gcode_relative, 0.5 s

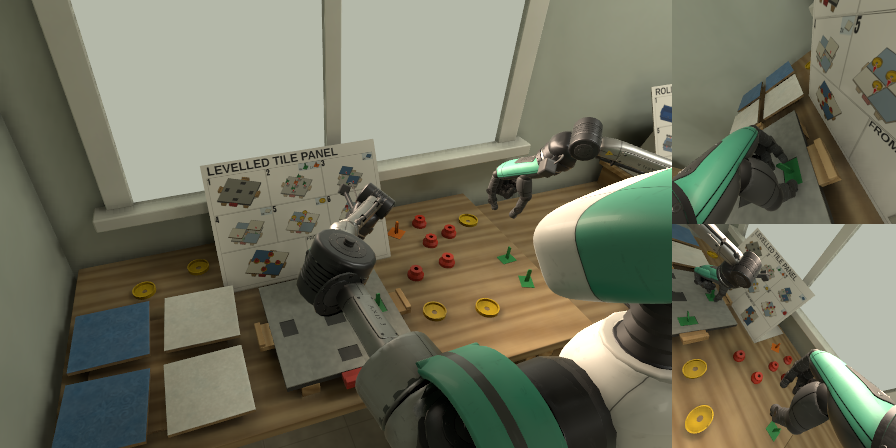R 509 -203 218, 0 1 -100, 90 43 1, 14, tips 15 26 124, 15 67 125, 7 43 74, -10 40 66, -21 39 59. L 598 182 62, 0 9 -100, 11 -99 -9, 15, tips 15 -26 124, 15 -68 125, 6 -44 73, -10 -41 63, -21 -39 58. Base. Camera -140 426 798, 75 -28 -60, -35 -93 0

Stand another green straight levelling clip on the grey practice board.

T2 G91 G1 X-2.2 Y2.5 Z20.4 A-1.4 B-1.5 C0.0 S15.0
T2 M100 (middle) 0.0 -1.0 0.7
T2 M100 (ring) 0.0 1.0 1.7
T2 M100 (little) 0.3 -0.1 1.4
